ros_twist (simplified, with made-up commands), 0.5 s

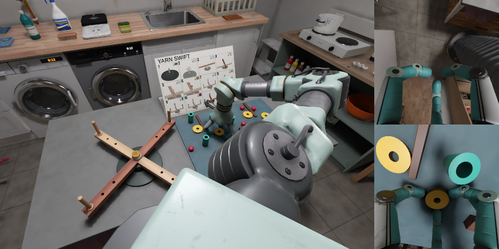R 196 -603 11, 0 0 -100, -75 -66 0, 52, tips 0 -34 135, 29 17 135, -30 18 135. L 381 319 295, 0 0 -100, 3 -100 0, 22, tips 0 19 133, 17 -10 133, -16 -9 133. Base. Head -61 47. Camera 62 -69 634, 33 -59 -73, -87 -49 0

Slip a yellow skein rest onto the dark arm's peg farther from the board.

right_twist: {linear: {x: 0.001, y: 0.000, z: 0.000}, angular: {x: 0.00, y: 0.00, z: 0.00}}
right_gripper: {position: 0.042}
right_thumb: {thumb_x: 0.000, thumb_y: 0.011, thumb_z: -0.006}
right_index: {index_x: -0.008, index_y: -0.006, index_z: -0.005}
right_middle: {middle_x: 0.008, middle_y: -0.006, middle_z: -0.006}
left_twist: {linear: {x: 0.001, y: -0.001, z: 0.000}, angular: {x: 0.00, y: 0.00, z: 0.00}}
left_gripper: {position: 0.022}
left_thumb: {thumb_x: 0.000, thumb_y: 0.000, thumb_z: 0.000}
left_index: {index_x: 0.000, index_y: 0.000, index_z: 0.000}
left_middle: {middle_x: 0.000, middle_y: 0.000, middle_z: 0.000}
cmd_vel: {linear: {x: 0.000, y: 0.000}, angular: {z: 0.000}}
head: {pan: 0.00, tilt: 0.00}
